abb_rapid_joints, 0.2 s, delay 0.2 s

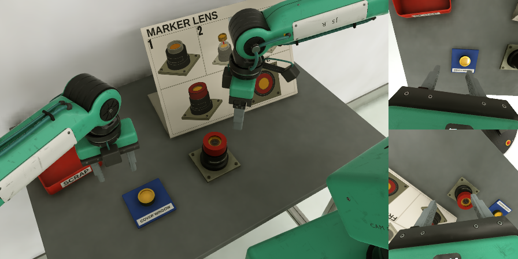R joints 129 19 -112 106 -56 75 20, 490 -20 166, 0 1 -100, -82 58 0, 76. L joints 127 61 -112 123 110 -89 58, 460 285 144, 1 0 -100, 0 -100 0, 58. Torso joints 546. Camera 10 278 757, 61 -23 -76, -38 -93 -2
T_ROB_R: MoveAbsJ [128.6,19.5,-111.9,105.8,-56.1,74.8,19.8], vmax, fine, tool0;
T_ROB_R: g_MoveTo 76.0;
T_ROB_L: MoveAbsJ [127.0,60.6,-112.1,122.5,110.0,-89.5,58.4], vmax, fine, tool0;
T_ROB_L: g_MoveTo 57.7;
Set_torso [546.3];

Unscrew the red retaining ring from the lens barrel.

T_ROB_R: MoveAbsJ [132.7,10.6,-120.2,103.8,-50.2,65.4,66.1], vmax, fine, tool0;
